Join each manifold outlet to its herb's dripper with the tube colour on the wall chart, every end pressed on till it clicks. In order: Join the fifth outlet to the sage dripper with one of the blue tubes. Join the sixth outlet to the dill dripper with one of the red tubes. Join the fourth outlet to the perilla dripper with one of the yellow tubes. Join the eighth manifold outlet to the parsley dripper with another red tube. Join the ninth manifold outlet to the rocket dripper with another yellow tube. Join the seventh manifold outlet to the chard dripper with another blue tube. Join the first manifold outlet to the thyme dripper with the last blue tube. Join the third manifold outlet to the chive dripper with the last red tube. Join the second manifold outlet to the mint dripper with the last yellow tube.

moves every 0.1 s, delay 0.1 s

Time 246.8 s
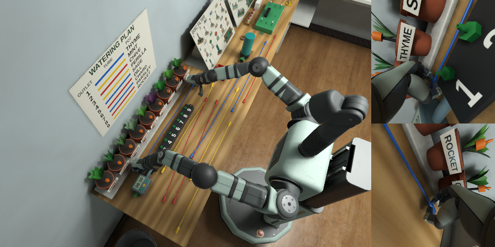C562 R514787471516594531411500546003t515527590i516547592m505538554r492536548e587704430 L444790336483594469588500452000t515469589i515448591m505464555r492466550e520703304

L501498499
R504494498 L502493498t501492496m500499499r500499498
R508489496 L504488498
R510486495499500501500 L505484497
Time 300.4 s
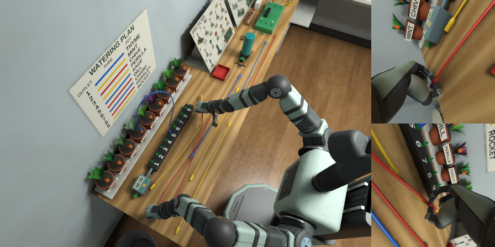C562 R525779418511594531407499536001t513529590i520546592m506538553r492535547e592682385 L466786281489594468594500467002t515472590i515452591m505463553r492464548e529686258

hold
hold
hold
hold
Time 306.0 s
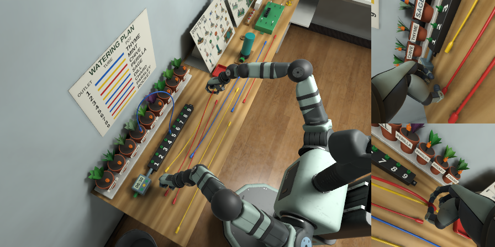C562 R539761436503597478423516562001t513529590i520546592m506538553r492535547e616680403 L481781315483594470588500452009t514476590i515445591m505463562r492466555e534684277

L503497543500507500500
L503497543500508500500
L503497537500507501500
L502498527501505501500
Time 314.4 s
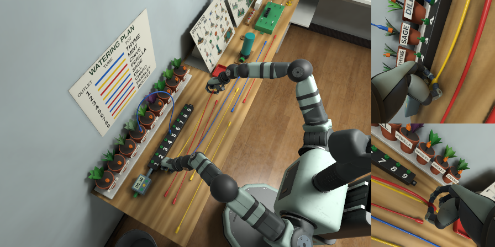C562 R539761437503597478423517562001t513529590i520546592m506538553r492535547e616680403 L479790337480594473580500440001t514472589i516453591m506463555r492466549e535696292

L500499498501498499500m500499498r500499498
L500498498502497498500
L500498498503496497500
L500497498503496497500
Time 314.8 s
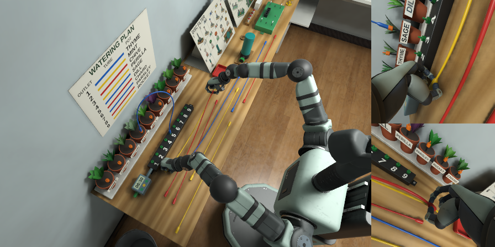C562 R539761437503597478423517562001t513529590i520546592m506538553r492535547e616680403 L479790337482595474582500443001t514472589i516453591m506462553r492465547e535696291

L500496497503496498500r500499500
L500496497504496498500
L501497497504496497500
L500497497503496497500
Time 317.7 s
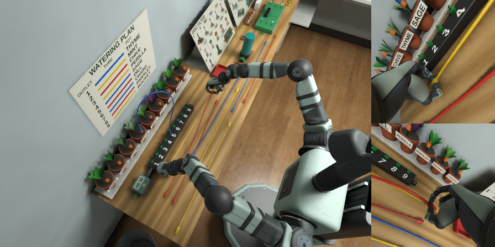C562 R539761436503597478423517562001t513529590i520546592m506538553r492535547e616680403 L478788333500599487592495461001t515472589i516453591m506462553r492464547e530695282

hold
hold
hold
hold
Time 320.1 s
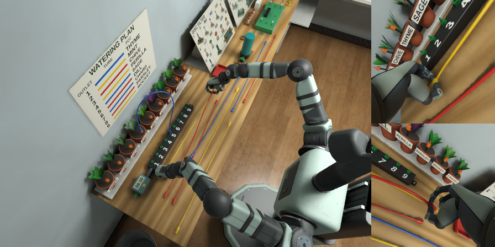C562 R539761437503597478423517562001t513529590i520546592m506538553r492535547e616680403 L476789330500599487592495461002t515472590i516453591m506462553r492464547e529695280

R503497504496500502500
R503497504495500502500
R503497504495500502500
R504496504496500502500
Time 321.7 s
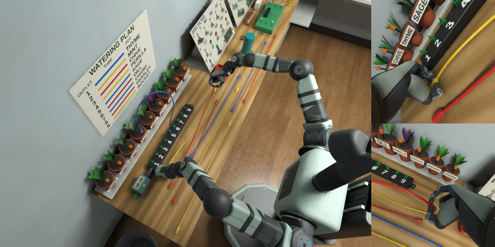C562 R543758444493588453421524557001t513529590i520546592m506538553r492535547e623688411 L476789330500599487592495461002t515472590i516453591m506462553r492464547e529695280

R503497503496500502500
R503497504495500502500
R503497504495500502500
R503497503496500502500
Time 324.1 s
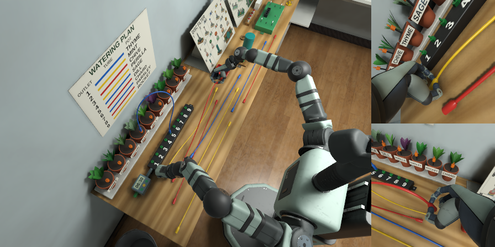C562 R545756448489581442420527553001t513529590i519547592m506538553r492536547e624694414 L476789330500599487592495461002t515472590i516453591m506462553r492464547e529695280

hold
hold
R502498500
R503498502
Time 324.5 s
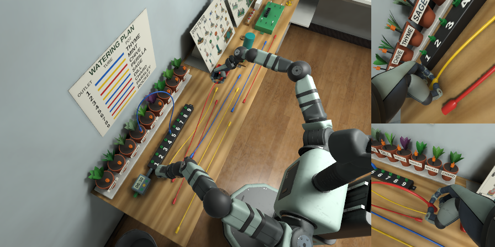C562 R545756448489581442420527553001t513529590i518547592m506538553r492536546e624694414 L476789330500599487592495461002t515472590i516453591m506462553r492464547e529695280

hold
hold
hold
hold
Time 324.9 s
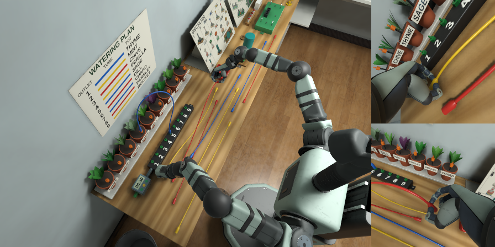C562 R546756449489581442420528553001t513529590i518547592m506538553r492536546e624694414 L476789330500599487592495461002t515472590i516453591m506462553r492464547e529695280

R501498500
R502498501
R502498501
hold
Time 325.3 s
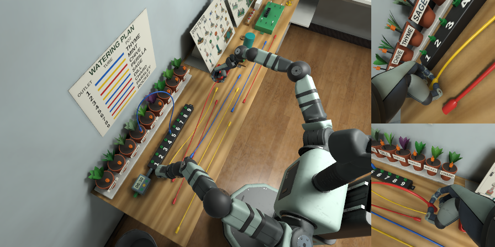C562 R546755450489581442420527553001t513529590i518547592m506538553r492536546e624694414 L476789330500599487592495461002t515472590i516453591m506462553r492464547e529695280

hold
hold
R502498499
R503498501
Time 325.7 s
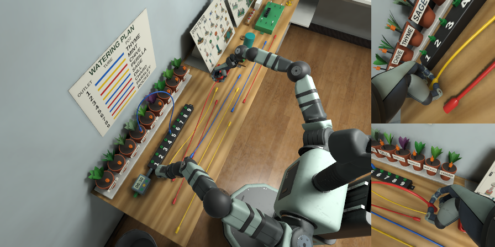C562 R546755450489581442420527553001t513529590i518547592m506538553r492536546e624694414 L476789330500599487592495461002t515472590i516453591m506462553r492464547e529695280

hold
hold
hold
hold
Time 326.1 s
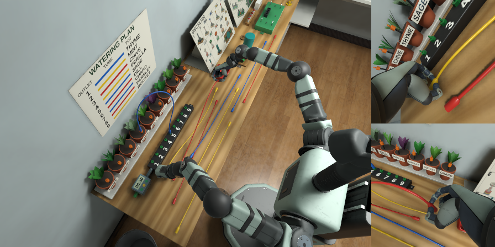C562 R547755451489581442420527553001t513529590i518547592m506538553r492536546e624694414 L476789330500599487592495461002t515472590i516453591m506462553r492464547e529695280

R501498500
R502498501
R502498501
hold
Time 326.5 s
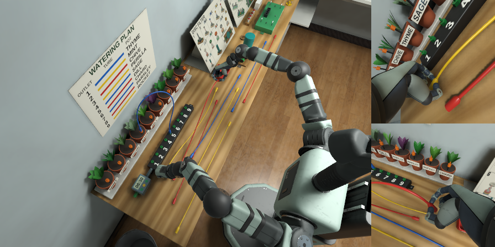C562 R547755451489581442420527553001t513529590i518547592m506538553r492536546e624695414 L476789330500599487592495461002t515472590i516453591m506462553r492464547e529695280

hold
Rt502510495
hold
R500502500502499500500 L500499498499501501500
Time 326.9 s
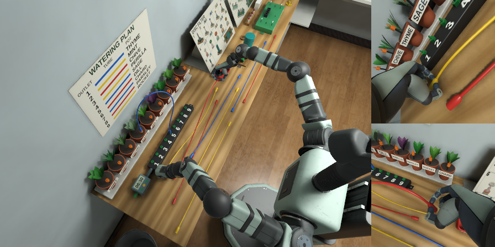C562 R547755452489581442420527553001t513529590i518547592m506538553r492536546e624695414 L476789330500599487592495461002t515472590i516453591m506462553r492464547e529695280

R500506502505499499500 L500499498498502502500
R499510505508499498500 L499500498497502503500
R498512506510498497500 L499500498496502503500
R497514508511498497500 L499500498496502503500
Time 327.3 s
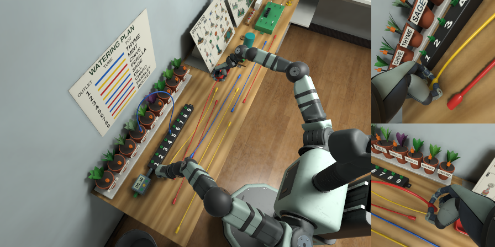C562 R547758453491584447420525554001t512529590i518547592m506538553r492536546e622695414 L476789330497599484591496459002t515472590i516453591m506462553r492464547e530695281

R497515509511498497500 L499500498497502503500
R498515508511498497500 L499500497497502503500
R498514508512498497500 L499500497496502502500
R497515507512498497500 L499500498496502502500
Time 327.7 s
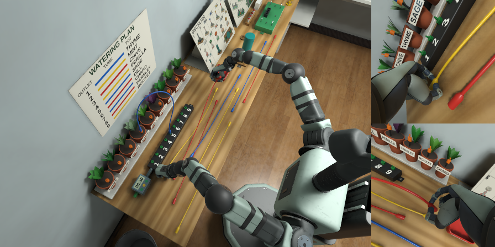C562 R546764458497592461419521555001t512529590i518547592m506538553r492536546e618696413 L475789329492598480590498456002t515472590i516453591m506462553r492464547e531695283

R497515508511498497500t501509496 L499500498497502503500
R497515507511498497500 L498501498497502503500
R497513506511499497500 L498501498496502503500
R498512505511499497500 L498501498496502502500
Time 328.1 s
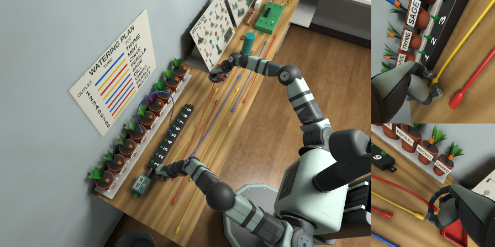C562 R545771462502597476418515555001t512529590i518547592m506538553r492536546e614697412 L474789328488596475589499454002t515472590i516454591m506462553r492464547e532695285

R497512504510498498500 L498501497497502502500
R497512503510498498500 L497503496498501501500
R497511503510498497500 L496506494498500501500t501493498i502507496
R497510503510499497500 Lt500498499i500502498
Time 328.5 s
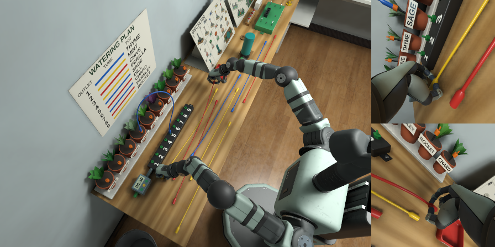C562 R544777465506599491417510555001t511529590i518547593m506538553r492536546e610698410 L474789328483594472587501451002t515472590i516454591m506462553r492464547e532695287

R496511503510499497500 Lt500501500i499500500
R496513504510498497500 Li499499500
R496512504510498498500 L498501498t500499500i500499500
R497511503510498498500 L498493499
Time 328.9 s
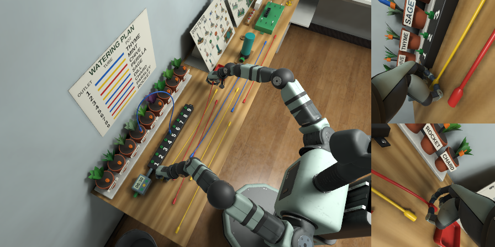C562 R542782467510599505416506554001t511529590i518547593m506538553r492536546e606699409 L473790327482594471587501451003t515474591i516454592m506462553r492464547e532696287

R498511503509498497500 L498487499t500499499i500498499
R499509502507499498500 L499480499t500503499i499494499
R500508501505499499500 L504479499500499499500t500506499i499489499m500501504r500501503
R500508499 L514483499500496499500i499491500m500500505r500501504
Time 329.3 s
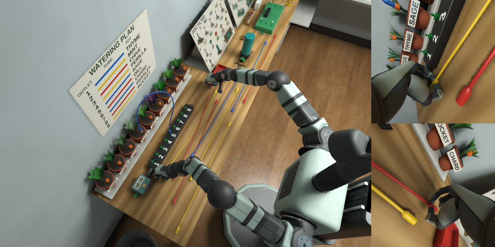C562 R541786470513598518415502552001t511529590i518547593m506538553r492536546e602701407 L473786327483594470587501451006t515475590i515451591m506462553r492464547e533693286

R500508499t502507497i499491494 L522488500500494500500t500502500i500496500m500500505r500501505
Rt501502499i500497498 L529492502500492500500t500498501i500500501m500500505r500501505
R501501499t501500500i501500500 L532495502500491500500m500501504
R501498498501500500500t500499500i501501500 L528496501500492499500t500498500m500501503
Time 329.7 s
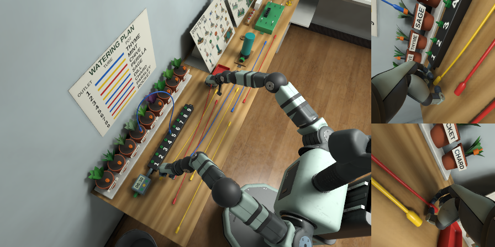C562 R541790470514597520414501552001t511528590i516547593m506538553r492536546e601704407 L481781327485594469591500458013t514479590i515443591m506463559r492466553e537688287

Rt500501500i501500500 L521498499500494499500r500500501
R500496498501499500500t500499500i500500499 L510499499m500500501
R500493499502497499500t500499500i500501500 L504499499
R501489499503495499500t500495500i500505500
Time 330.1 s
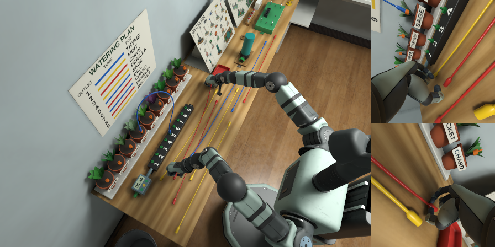C562 R541789470513597521414501551003t511528590i518548593m506538553r492536546e601703407 L489780328489594468594500466011t514477590i515444592m506464562r492466555e540686290

R501488499503494499500t501498500i499504499m500499503r500499503
R501487500503493499500t502496500i499505499m500499504r500499504
R501488499503493499500t502498500i498503499m500499506r500498505
R501488499503494499500t502497500i498503500m500500505r500499505 L500500499
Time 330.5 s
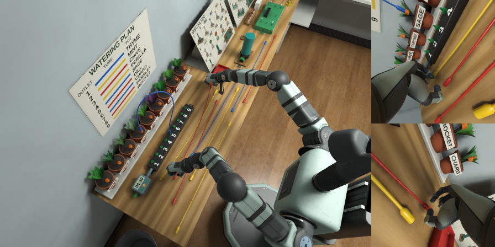C562 R541785470513596526410500544008t512524590i517553592m506537555r492535549e602700407 L490779328489594468594500466011t514477590i515444592m506464562r492466555e540686290

R501488499503494499500t501499500m499500505r500499504
R500489499503494499500t501501500i498501500r500500503
R500490499503495499500m500500502
Rr500500501
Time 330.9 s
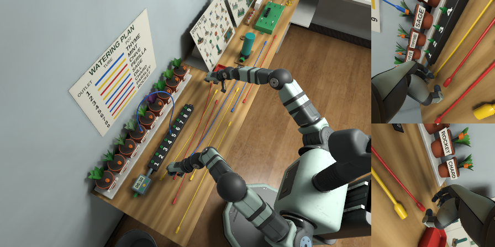C562 R541781471512594531407500536011t514522590i515556592m505537561r492534554e604697407 L489780328489594468594500466011t514477590i515444592m506464562r492466555e540686290

R501497498
hold
hold
R501501499500498500500 L501503499500501500500
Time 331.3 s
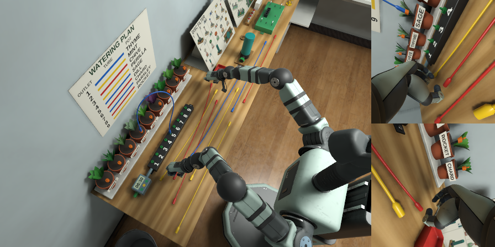C562 R541779471512594533406500534010t514523590i514556592m505537562r492534555e604696406 L489780328489594468594500466011t514477590i515444592m506464562r492466555e540686290

R501504499500496500500 L500506499500503500500
R502508499500495500500 L500510499500505501500
R502510498500494501500 L500512499500505501500
R502510497500494501500 L500513498500505500500
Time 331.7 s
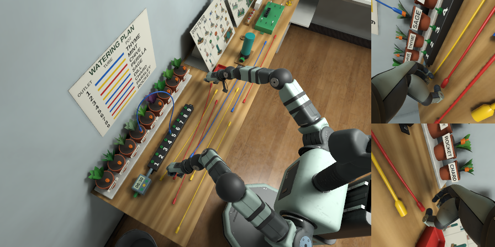C562 R541782471510594533404500528010t514523590i514556592m505537562r492534555e604697407 L489783328486594468592500461011t514477590i515444592m506464562r492466555e539687290

R502509498500495500500 L500511499
R501508498500497500500 L500509499
R501508498500498500500 L501508499501501500500
R500507499 L501508499
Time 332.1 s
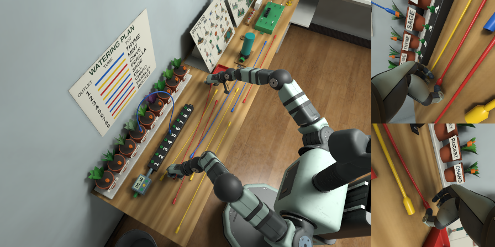C562 R542786470508594533403500522010t514523590i514556592m505537562r492534555e605700409 L489787328486594469591500458011t514477590i515444592m506464562r492466555e538690291

R500507499t500501500i500498500 L500507498t500499500i500502500
R500505498t501504500i501495500 L500504499t500495500i500505500
L500502499i500505500
R501500498t500503500i500495500 Li501505500
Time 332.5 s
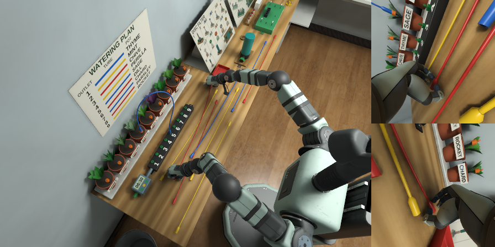C562 R541789471507594533402500522007t515525590i515553592m505537562r492534555e604703409 L489790328485594470591500458007t514475590i515447592m506464562r492466555e537692291

Rt500502500i500495500 L501500498i501505500
Rt500502500i501495500 Lt500499500i501505500
Rt500502500i500499500 Lt500501499i500501499
Rt500500499i500498498 Lt501497498i501504497m500500499r500500499
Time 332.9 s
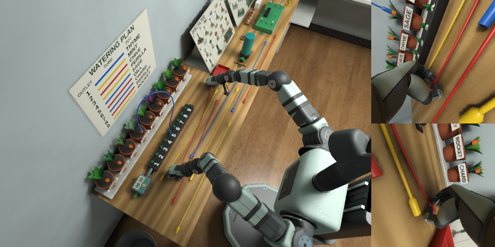C562 R541789470507594533402500522002t515528591i515548592m505537562r492534555e604703409 L489790328485594470591500458003t514473591i516452592m506464562r492466555e537692291

Rt500503498i501495497m500500498r500500498 Lt501493496i501507496m500500497r500500497
Rt501507496i502491495m500500497 Li501506497
Rt501508496r500500498 Lt500495499i500504499m500500497r500500498
Rt501510496i501490496m500500497r500500498 Lt500497499i500503499m500500497r500500498
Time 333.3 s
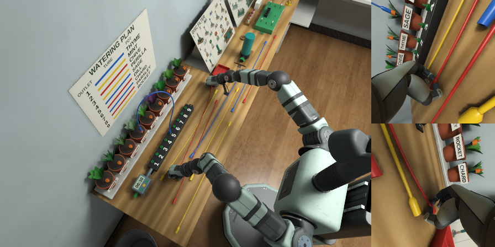C562 R541790471507594533402500522002t515527590i516548591m506537560r492534553e604703409 L489790328486594469591500458001t515472589i516453591m506463559r492466552e537692291

Rr500500498 Lr500500498
Ri502491495m500500497r500500498 Lm500500497r500500498
Rt501510495r500500498 L500500499r500500498
hold
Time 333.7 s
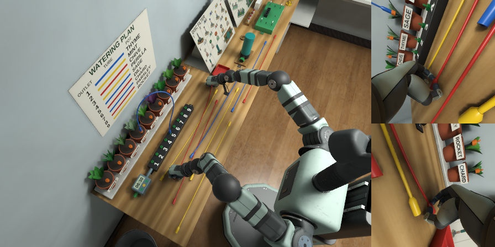C562 R541789470507594533402500522002t514527590i515547592m506537556r492534551e604703409 L489790328485594470591500458002t515473590i515452591m506463556r492466550e537692291

Rm500500498r500500498 Lm500499498r500499498
hold
R501497499
R501494499m500501498r500501498
R501492500 Lr499499500
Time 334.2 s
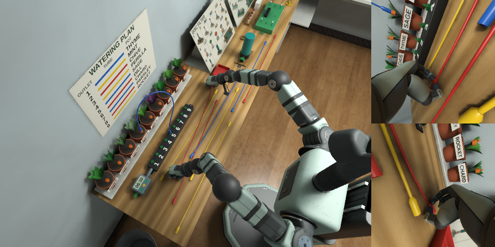C562 R542789470507594533402500522002t514527590i516547592m506537554r492534549e604703409 L489790328485594470591500458002t515473590i515453591m506462554r492465548e537692291

R501493500
R501498500
R501503500t501509496i501492496r500501500
R501504499t500504498i500497498
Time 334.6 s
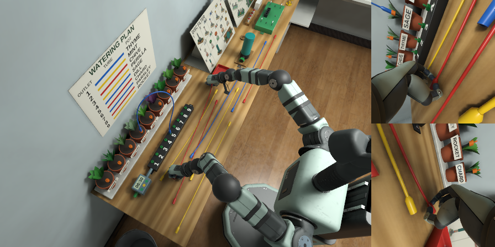C562 R542788471507594533402500522003t515527590i516547592m506538553r492535547e605702409 L489790328485594470591500458002t515473590i515453591m506462554r491464548e537692291

Rt500499500i501500500r500499500
Ri500501500r500499500
Rt500499500i500501500
Rt500498500i500502500
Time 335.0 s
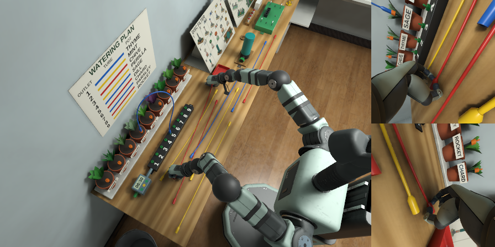C562 R542789471507594533402500522003t515527590i516548592m506538553r492535547e605703409 L489790328485594470591500458002t515473590i515453591m506462554r491464548e537692291

Rt500497500i500504500m500499502r500500502
Rt500495501i499507500m500500505r500499504
Rt500497500m500500505r500500505
Rt500499500m500500505r500499505
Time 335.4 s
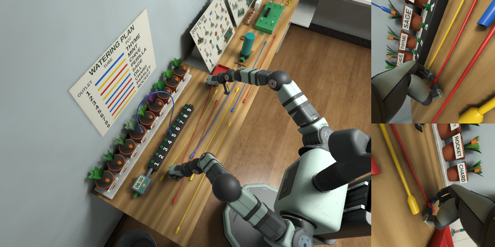C562 R542789471507594533402500522008t514524591i515552592m506537555r492534549e605703409 L489790328485594470591500458002t515473590i515453591m506462554r491464548e537692291

Rm500500504r500500504
Rm500499504
hold
Rr500500501
